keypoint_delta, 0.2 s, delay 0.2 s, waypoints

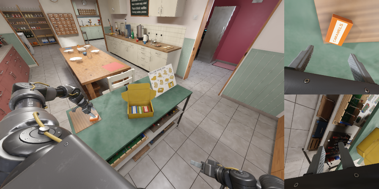R 299 646 172, -38 76 52, -86 -50 11, 31. L -426 675 560, 28 95 10, -37 1 93, 78. Base. Head 32 40. Camera 767, 0 64 77, 100 0 0

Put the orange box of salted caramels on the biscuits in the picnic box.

R499500500501500500500501500 L475502499506502496486503490 B500500500 E499500
